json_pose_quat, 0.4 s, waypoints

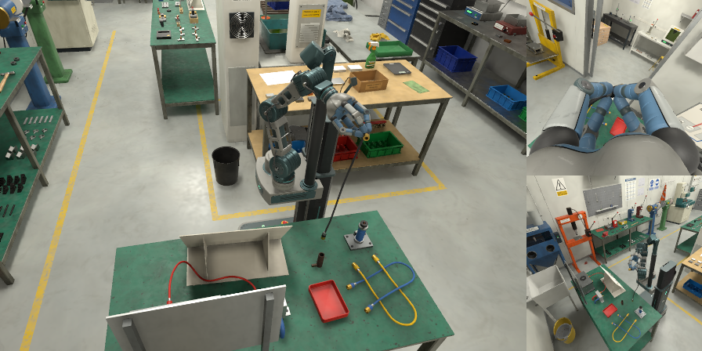R -74 491 633, -41 86 -32, 86 24 -45, 9, tips 0 -16 158, 12 0 155, 0 12 155, -19 0 158. Base. Camera 479 1365 1271, -18 -73 -66, -98 21 4
{"arm": {"position": [-0.074, 0.491, 0.633], "rotation": [0.555, -0.587, -0.561, -0.184], "gripper": 0.009, "thumb": [0.000, -0.016, 0.158], "index": [0.012, 0.000, 0.155], "middle": [0.000, 0.012, 0.155], "ring": [-0.019, 0.000, 0.158]}, "base": [0.000, 0.000, 0.000]}

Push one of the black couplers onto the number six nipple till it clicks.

{"arm": {"position": [-0.032, 0.454, 0.731], "rotation": [0.632, -0.495, -0.525, -0.282], "gripper": 0.000, "thumb": [0.000, -0.010, 0.155], "index": [0.012, 0.000, 0.156], "ring": [-0.012, 0.000, 0.155]}}
